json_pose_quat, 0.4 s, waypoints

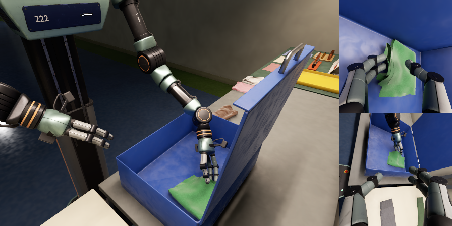R 406 -107 1112, 40 67 -63, 85 0 53, 56, tips 0 -37 146, 12 36 147, -12 36 147. L 598 176 870, 59 -51 -63, 2 -77 64, 40, tips 0 29 145, 12 -28 147, -12 -28 147. Base. Camera 820 -279 1458, -58 62 -54, 73 68 0
{"right": {"position": [0.406, -0.107, 1.112], "rotation": [0.060, -0.567, -0.703, -0.425], "gripper": 0.056, "thumb": [0.000, -0.037, 0.146], "index": [0.012, 0.036, 0.147], "middle": [-0.012, 0.036, 0.147]}, "left": {"position": [0.598, 0.176, 0.870], "rotation": [0.321, 0.895, 0.115, 0.286], "gripper": 0.040, "thumb": [0.000, 0.029, 0.145], "index": [0.012, -0.028, 0.147], "middle": [-0.012, -0.028, 0.147]}, "base": [0.000, 0.000, 0.000]}

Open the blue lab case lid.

{"right": {"gripper": 0.057}, "left": {"position": [0.596, 0.195, 0.875], "gripper": 0.041, "thumb": [0.000, 0.030, 0.145], "index": [0.012, -0.029, 0.146]}}
